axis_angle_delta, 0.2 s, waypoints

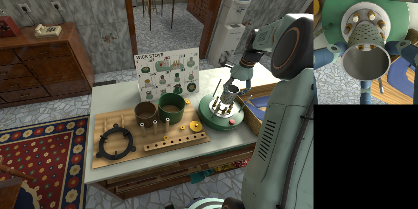R 475 -293 1035, 0 0 -100, 18 -98 0, 62, tips 0 -38 146, 34 20 146, -34 19 146. Base. Head -12 50. Camera 47 194 1534, 63 -13 -77, -21 -98 0

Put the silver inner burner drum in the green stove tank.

position: 0.0 0.1 -1.6; rotation: 0.67 0.69 -0.27 0.1; gripper: 4.7; thumb: 0.0 1.0 -0.2; index: -1.4 -0.8 -0.4; middle: 1.4 -0.8 -0.4
base: 0.0 0.0 0.0
